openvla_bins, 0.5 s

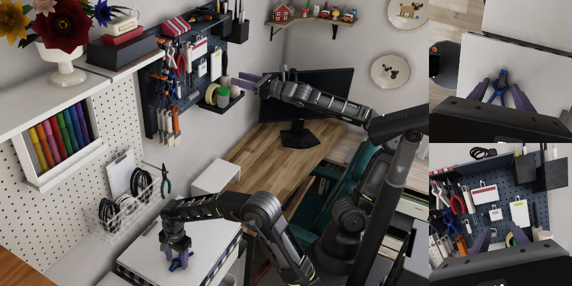R 91 -249 1416, -85 -31 43, 53 -51 68, 50. L -139 439 1363, 0 81 59, -85 -31 43, 60. Camera 2064, 0 -81 -59

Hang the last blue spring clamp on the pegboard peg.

128 128 128 128 128 128 116 128 129 128 128 128 128 74
